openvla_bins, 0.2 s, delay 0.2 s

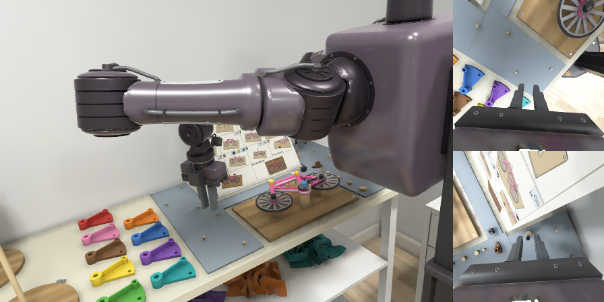R 278 -63 1320, -13 94 33, -15 -35 93, 23. L -44 140 868, 13 92 37, 85 9 -52, 19. Base. Camera 1376, -13 -92 -37

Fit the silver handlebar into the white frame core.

129 133 130 128 128 128 54 128 128 128 128 128 128 44 128 128 128
